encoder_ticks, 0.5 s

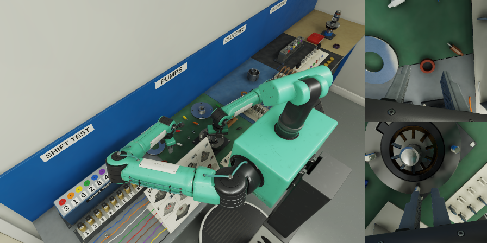R joints 51 38 -84 120 -126 90 118, 409 -117 109, 0 0 -100, -61 -79 0, 16. L joints 83 33 -109 101 -101 69 -38, 546 133 140, 0 0 -100, -94 34 0, 45. Torso joints 838. Base. Camera -68 572 1273, 47 -42 -77, -69 -73 -2
2629,2476,1097,3412,618,3067,3396,16,2991,2424,806,3200,894,2830,1611,45,838,0,0,2048

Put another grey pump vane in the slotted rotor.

2610,2451,938,3483,504,3027,3150,16,2991,2424,806,3200,895,2831,1610,45,837,0,0,2048
